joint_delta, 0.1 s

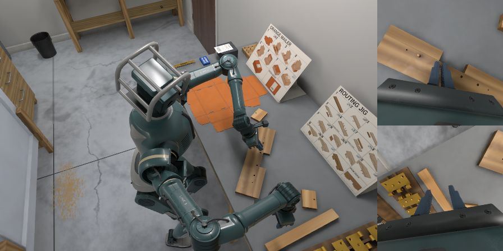R joints 121 59 -124 95 -75 82 22, 471 -350 149, 0 -1 -100, -15 99 0, 41. L joints 100 23 -114 112 -121 66 -87, 480 45 66, 50 -6 -87, -11 -99 0, 6. Torso joints 357. Base. Camera 228 -740 1176, -7 65 -76, 100 1 -8

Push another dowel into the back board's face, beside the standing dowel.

R500500500500500500500500 L495499497498494498502494 B500500500
